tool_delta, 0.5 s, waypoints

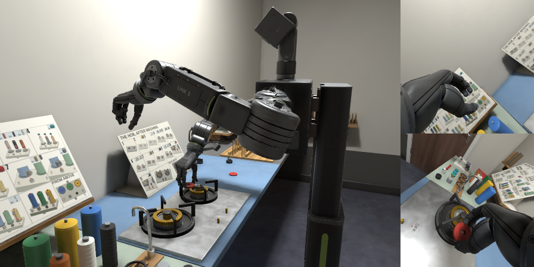R -44 416 1051, 1 100 0, -66 1 -76, 37, tips 13 13 105, 20 63 105, 5 64 105, -8 34 50, -18 34 45. L -205 149 827, -28 94 20, 76 35 -55, 22, tips 13 -22 104, 20 -56 105, 5 -56 105, -8 -34 55, -18 -33 50. Base. Camera 555, 0 21 98, 100 0 0

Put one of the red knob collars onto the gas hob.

R618481534501502499485t500506499i500497499m500497499r500500500l500500500 L500500500500500500499t500500500m500500499r500500500l500500500 B500500500
